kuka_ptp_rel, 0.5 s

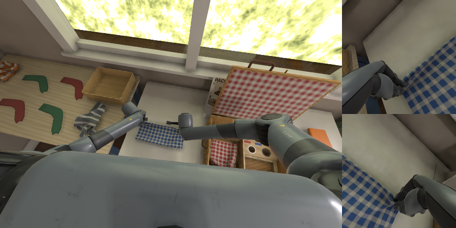R joints 45 27 -102 83 28 -57 103, 408 -36 792, -37 0 -93, 92 -13 -37, 0, tips 16 43 123, 24 52 125, 6 50 124, -14 43 56. L joints 7 36 -46 84 21 -53 34, 437 244 791, -36 10 -93, -92 12 37, 0, tips 16 -45 123, 24 -53 126, 6 -45 122, -14 -43 56. Torso joints 866. Base. Head 6 63. Camera 112 6 1601, 45 5 -89, 10 -99 0

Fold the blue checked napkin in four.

R: PTP_REL {A1 0.62, A2 -0.60, A3 0.88, A4 -1.48, A5 4.32, A6 0.75, A7 -2.92}
L: PTP_REL {A1 2.86, A2 -0.92, A3 -0.54, A4 -2.59, A5 3.67, A6 -2.17, A7 -2.34}
